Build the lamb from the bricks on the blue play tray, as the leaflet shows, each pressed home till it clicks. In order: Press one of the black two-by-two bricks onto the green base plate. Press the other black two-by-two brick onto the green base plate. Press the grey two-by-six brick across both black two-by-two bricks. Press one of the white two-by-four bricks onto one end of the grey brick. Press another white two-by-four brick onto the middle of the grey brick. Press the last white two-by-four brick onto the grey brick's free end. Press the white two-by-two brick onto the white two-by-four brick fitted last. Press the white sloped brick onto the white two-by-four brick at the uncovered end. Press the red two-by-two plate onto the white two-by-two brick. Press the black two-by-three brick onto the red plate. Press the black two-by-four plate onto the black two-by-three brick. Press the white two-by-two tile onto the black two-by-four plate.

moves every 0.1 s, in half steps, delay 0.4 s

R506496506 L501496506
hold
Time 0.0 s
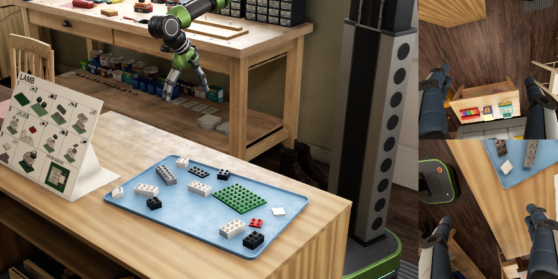C526 R477657658500600500415500448126t500425646i512574647m488574647e520571706 L654633507500600500585500552126t500575645i512426647m488426647e639569584

hold
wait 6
R504498507t500501500i500499500m500499500 L499498507498502501500t500499500i500501500m500501500
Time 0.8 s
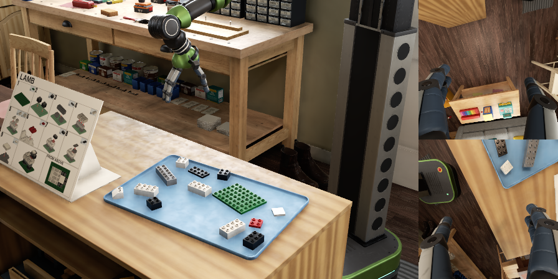C526 R477657658500600500415500448126t500425646i512574647m488574647e520571706 L654633507500600500585500552126t500575645i512426647m488426647e639568584

R498504508497496504500t500509500i500491500m500491500e503512505 L490500515496512500500t500491500i500509500m500509500
R490510507494494506500t500512500i500488500m500488500e505518509 L480502522490524498500t500488500i500512500m500512500
R481516515491486509500t500511500i500489500m500489500e505532513 L463504540489536497500t500489500i500511500m500511500
R470518525490476510500t500510499i500490499m500490499e502534517 L442500561488546495500t500489500i500511500m500511500
R461520537490466512500t500511500i500489500m500489500e502538521 L424498579489554497500t500489500i500511500m500511500
R456520549491456509500t500511500i500489500m500489500 L407494597491560496500t500489500i500511500m500511500
R452518559495450507500t500512500i500488500m500488500 L397490609493564495500t500489500i500511500m500511500
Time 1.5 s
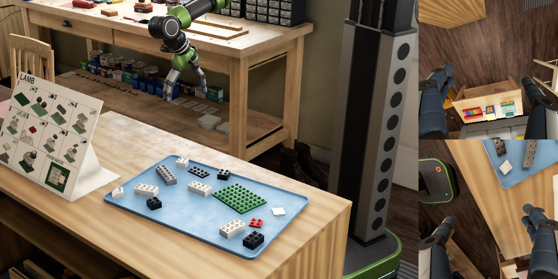C526 R476659658498600498416498446112t500435646i512564647m488564647e520573707 L652633508500600497589501545113t500566646i512436647m488436647e637581591

R454512567498446505500t500511500i500489500m500489500 L390488618494562494500t500489498i500511497m500511497
R457506573502444504500t500511500i500489500m500489500 L388486621497562495500t500489494i500511493m500511493
R460502578505444502500t500511500i500488500m500488500 L388486621500558496500t500488488i500512487m500512487
R463498579506444499500t500512500i500488500m500488500 L389484623500558496500t500488486i500512487m500512487
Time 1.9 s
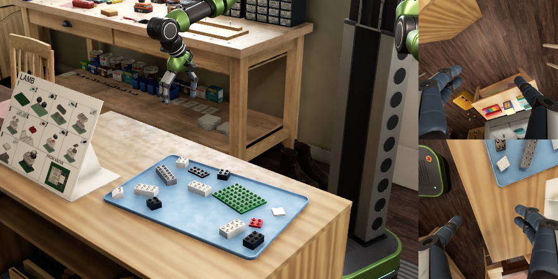C526 R468662663494600492428490431087t500447646i512551647m488551647e521580712 L639633520501600491599501516087t500553646i512448647m488448647e631603608

R466494581506446499500t500502500i500498500m500498500 L388484621500556496500t500492492i500506495m500506495
R472490583506446499500t500511498i500492499m500492499 L387484624500558496500t500495498i500503499m500503499
R477486585506446499500t500502500i500499500m500499500 L386486622502556495500t500500497i500500497m500500497
R481482587506448499500t500512497i500490498m500490498 L389486623502556495500t500498497i500502496m500502496
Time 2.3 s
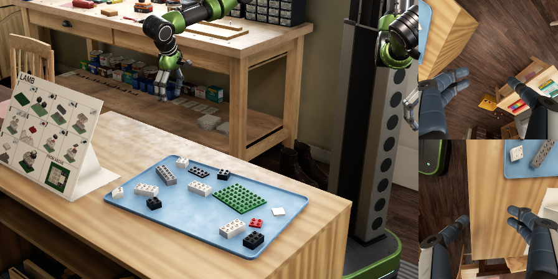C526 R460664676496600491458490410056t500462646i512536647m488536647e521586718 L617631542500599489597497476053t500536635i512466635m488466635e625615626

R486480589506450499500t500500501i500498500m500498500 L388486621503556496500i500502497m500502497
R489478590506450499500t500507499i500494499m500494499 L388486621503558496500t500495498i500503499m500503499
R491476589506450499500t500497501i500502501m500502501 L388486621503558496500t500499500i500501500m500501500
R493474590504450500500 L388488621503558496500
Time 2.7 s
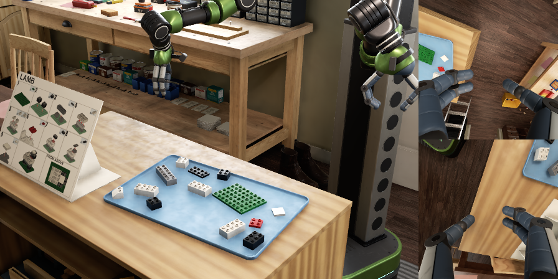C526 R455662687499600493484493402046t500469645i512532647m488532647e524596725 L600629559500599488586494450046t500532631i512469632m488469632e621621641

R495474589504452500500t500496501 L388488621503558496500
R496476590503452501500 L388490621504558495500
R498476590503450501500 L388488621505558497500
R497478588503448501500 L388490621505558497500
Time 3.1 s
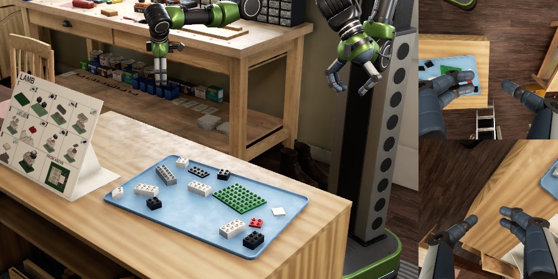C526 R453659702501600496512496401039t500472645i512528646m488528646e529604734 L581627579499599489565492424041t500529629i512471631m488471631e618623651

R497478588503448501500 L388490621505558497500
R496480586503448501500 L390492620505560497500
R496484586501446502500 L390494620505562497500
R493486585501444502500 L390496620505562497500
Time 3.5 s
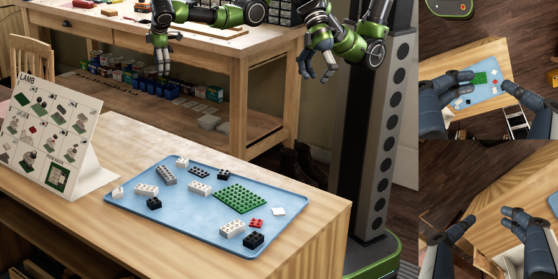C526 R452655717502600498540497408043t500469646i512530647m488530647e535612742 L562625599499600491536492407042t500530630i512471631m488471631e614623657

R493490581501442502500 L390498620505564497500
R491496577502440504500 L390500620505566497500
R492504570502436504500 L389502618506568499500
R492510561500436504500 L390506618504570500500
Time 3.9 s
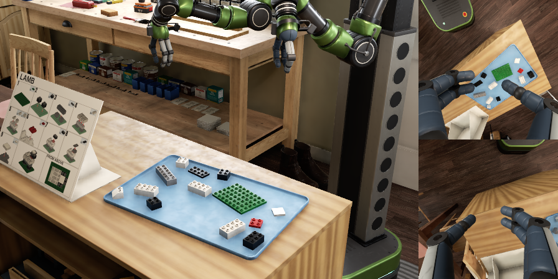C526 R451652731502600499566498425044t500469646i512530647m488530647e540617750 L543624619499600494502494400042t500530630i512471631m488471631e608622662

R496514543499446503500 L391512615504572500500
R498512526499460503500 L393520614504576500500
R501510511500476500500 L398532607504582500500
R502504504 L405544598504586500500
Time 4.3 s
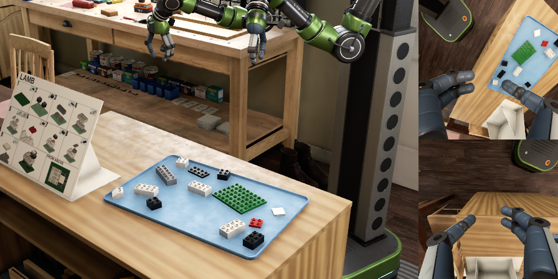C526 R449652744501600500588499452044t500469646i512530647m488530647e545620757 L524624639500600497465497407042t500530630i512471631m488471631e600619667

L429548572503576501500
L457546543503558501500
L483532518504536503500
hold
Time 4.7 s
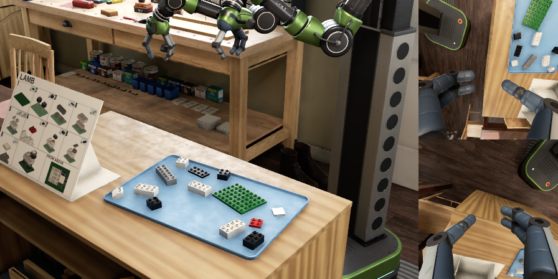C526 R448654748500600500596500473044t500469646i512530647m488530647e547621759 L507628658501600498428499431042t500530630i512471631m488471631e593616672

L502506499
hold
hold
hold
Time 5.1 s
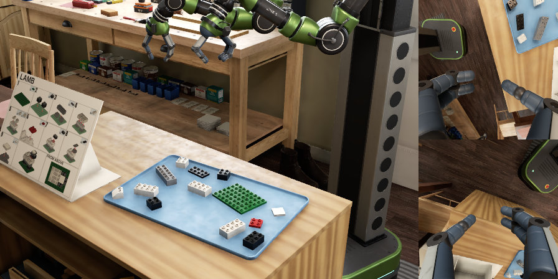C526 R448654748500600500596500474044t500469646i512530647m488530647e547621759 L499635666501600499409500458042t500530630i512471631m488471631e593616673

hold
hold
R506494499 L506496499
L508496498
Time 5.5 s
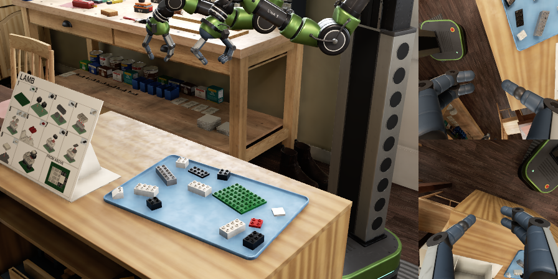C526 R448654748500600500596500474044t500469646i512530647m488530647e547621759 L499636666500600500409500459042t500530630i512471631m488471631e594616672

R506496499
hold
hold
hold
B501500502
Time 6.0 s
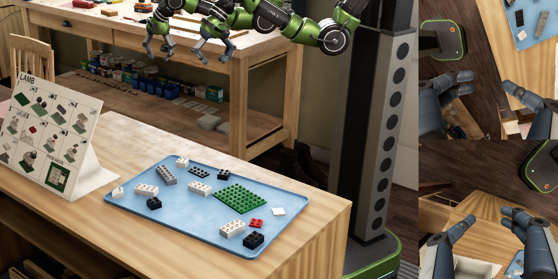C526 R448654748500600500596500474044t500469646i512530647m488530647e547621759 L499635666500600500409500459042t500530630i512471631m488471631e594616672

B504501509
B508502520
B512503531
L501502493500500500500 B516505541
B520506551
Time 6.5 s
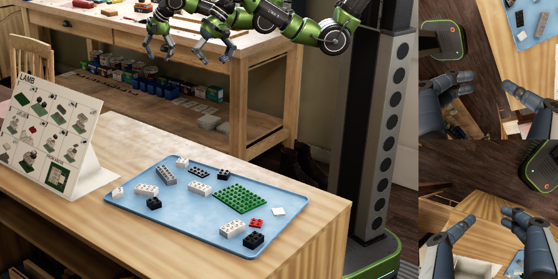C526 R448654746500600500597500474044t500469646i512530647m488530647e547621758 L499635664500600500409500458042t500530630i512471631m488471631e594616672

L503500496 B524507560
B526508567
B528509572
B530510576
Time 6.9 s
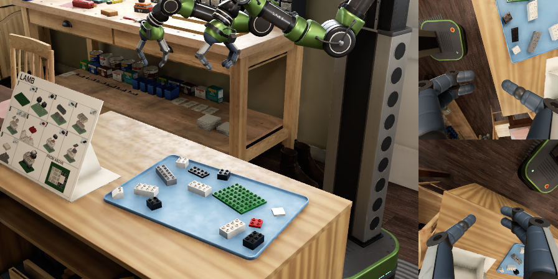C526 R442654720500600500599500486044t500469646i512530647m488530647e539621743 L503636644500600500415500448042t500530630i512471631m488471631e596616663

B531510579
B531511580
B531510580
B530510578
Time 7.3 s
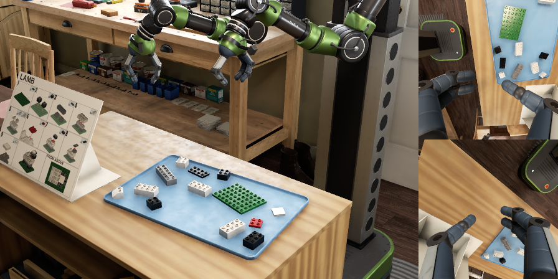C526 R441654672500600500600500507044t500469646i512530647m488530647e530621715 L516636610500600500428500431042t500530630i512471631m488471631e603616648

B528509574
B526509568
B524507561
B521506553
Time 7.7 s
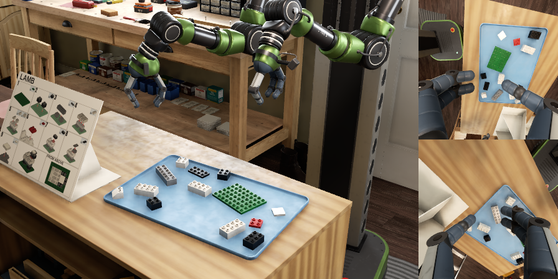C526 R451654618500600500595499530044t500469646i512530647m488530647e528621681 L539636576500600500446500416042t500530630i512471631m488471631e615616634

B517505544
B513504534
B509502523
B505501512
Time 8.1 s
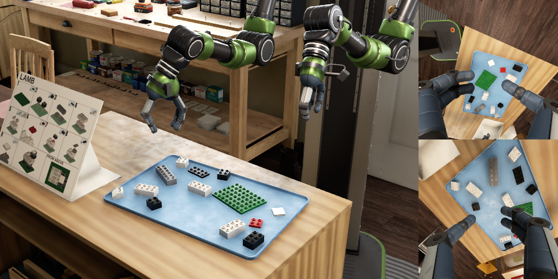C526 R470654575500600500587500549044t500469646i512530647m488530647e532621656 L564636552500600500464500407042t500530630i512471631m488471631e626616625

hold
hold
hold
hold
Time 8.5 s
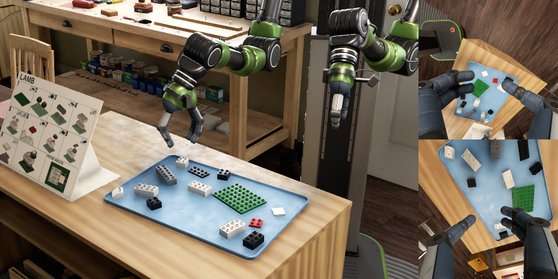C526 R477654564500600500584500554044t500469646i512530647m488530647e535621645 L572636546500600500470500405042t500530630i512471631m488471631e631616622

R504498498
hold
hold
hold
